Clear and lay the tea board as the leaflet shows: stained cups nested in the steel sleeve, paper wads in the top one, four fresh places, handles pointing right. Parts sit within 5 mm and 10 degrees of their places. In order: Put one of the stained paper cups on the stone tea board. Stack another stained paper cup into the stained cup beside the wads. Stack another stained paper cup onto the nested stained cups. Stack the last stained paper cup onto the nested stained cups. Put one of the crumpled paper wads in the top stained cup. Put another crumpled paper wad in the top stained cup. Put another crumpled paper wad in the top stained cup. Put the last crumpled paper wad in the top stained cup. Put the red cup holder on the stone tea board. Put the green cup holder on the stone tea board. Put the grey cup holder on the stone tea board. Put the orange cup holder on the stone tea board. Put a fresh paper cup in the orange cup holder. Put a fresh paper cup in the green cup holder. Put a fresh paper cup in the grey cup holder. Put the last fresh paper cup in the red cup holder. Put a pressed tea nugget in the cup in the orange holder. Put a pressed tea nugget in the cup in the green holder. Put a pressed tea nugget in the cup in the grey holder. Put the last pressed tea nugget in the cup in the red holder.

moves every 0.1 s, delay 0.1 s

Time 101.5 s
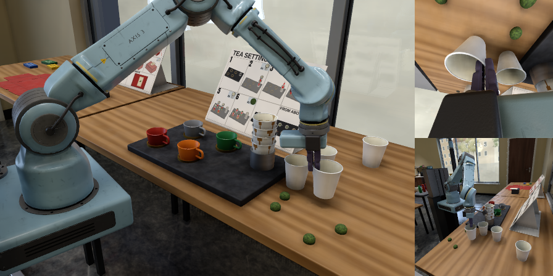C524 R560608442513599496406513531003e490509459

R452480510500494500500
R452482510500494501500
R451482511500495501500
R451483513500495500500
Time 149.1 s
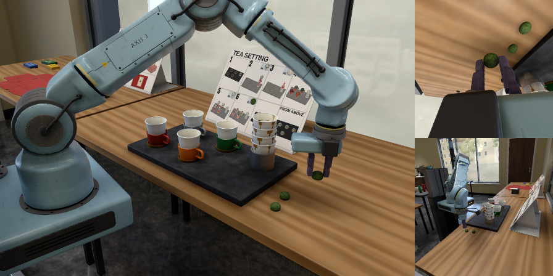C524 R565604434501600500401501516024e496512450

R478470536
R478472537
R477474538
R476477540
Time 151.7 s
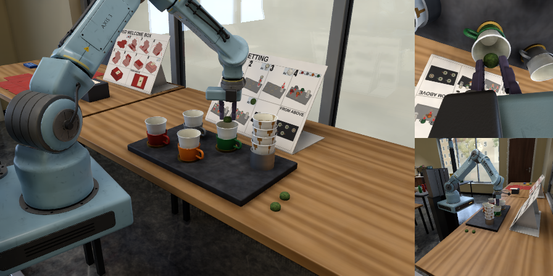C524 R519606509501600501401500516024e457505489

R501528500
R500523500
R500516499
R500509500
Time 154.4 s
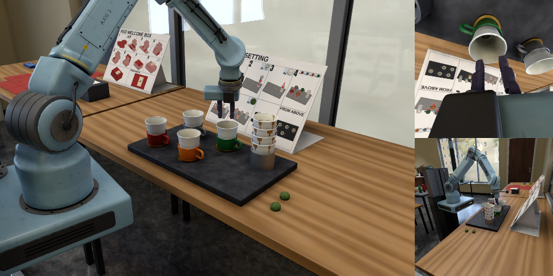C524 R518602509503599514401501516024e458498481

R503495472
R505492460499500501500
R508491453498500501500
R510493451497500501500
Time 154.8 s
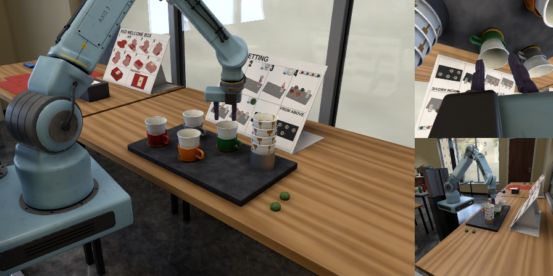C524 R519600496502599512401500516039e460493473

R512494451497500501500
R515497452497500500500
R518500453497500500500
R523503455497500501500
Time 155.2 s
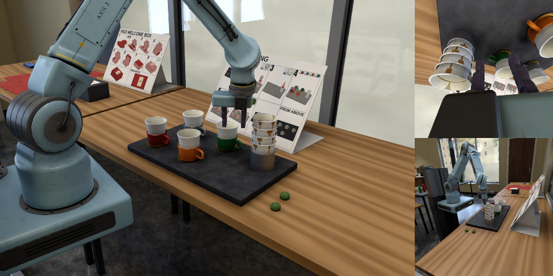C524 R525597474502600508401501515039e465491465

R528507458497500501500
R533512464497500500500
R536517469497500500500
R536522474
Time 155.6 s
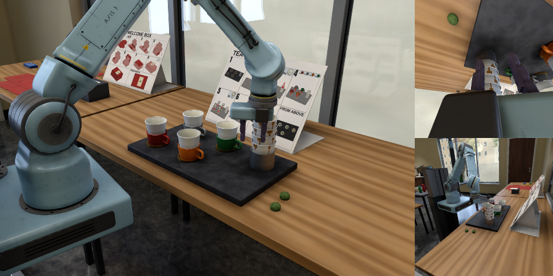C524 R538601457501600504401500515039e478498461

R534527476498500500500
R529534480498500500500
R523538485
R514534491499501500500
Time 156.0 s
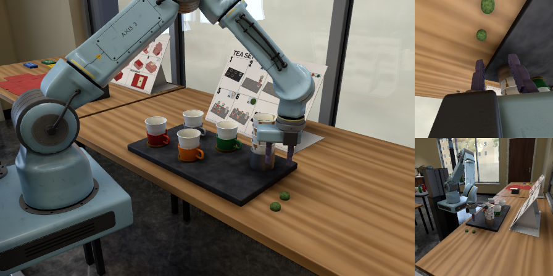C524 R552615447500600501401500515039e493512458

R505526496
R501514500500500499500
hold
R499500500
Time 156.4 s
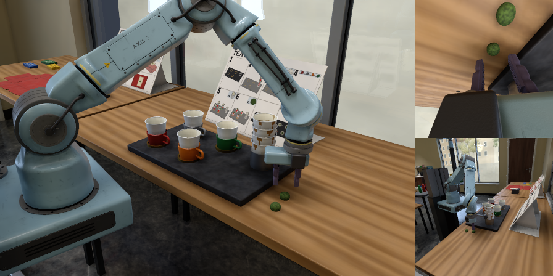C524 R555624445500600500401500516039e496517458

hold
hold
hold
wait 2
R499511500
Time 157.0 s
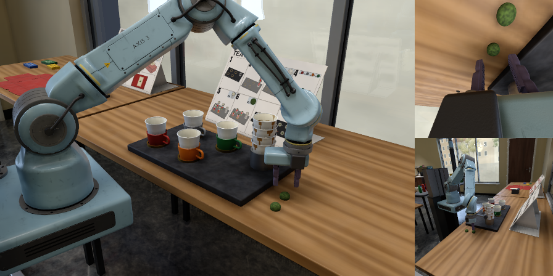C524 R555624445501600500401501516039e496517458

R498521500
R498520500
R498512501500500500481
R498507501
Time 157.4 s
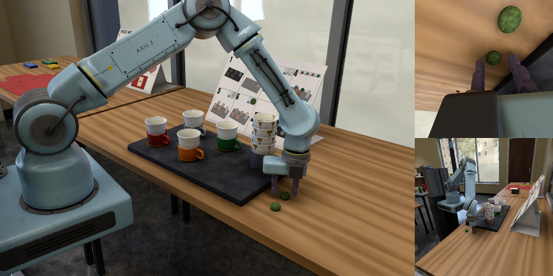C524 R554632445500600500401500516039e499521458

hold
R499501500
hold
hold
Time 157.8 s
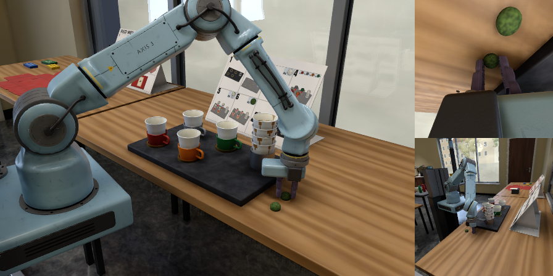C524 R553632445500600500401500516024e499522458

R500500500500500500493
R500500500500500500504
hold
hold
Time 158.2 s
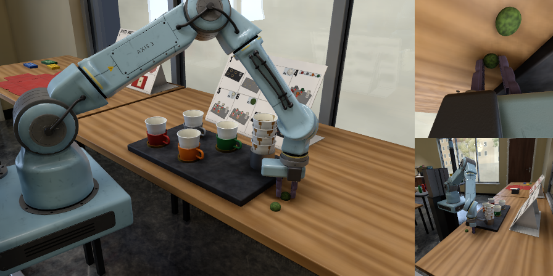C524 R553632445500600500401500516024e499522458

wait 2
R500487500
R500471501
R499458502
R496454503
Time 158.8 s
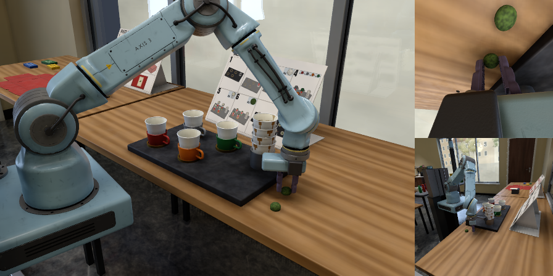C524 R553624446501600500401501516024e494515458

R486456510
R475462518
R468469524
R464476526
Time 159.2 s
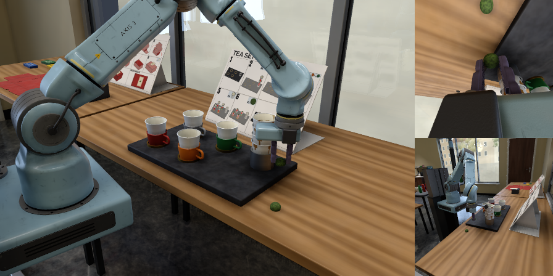C524 R545605451501600500401501516024e481501461

R462480528
R461482529
R462484531
R463487532
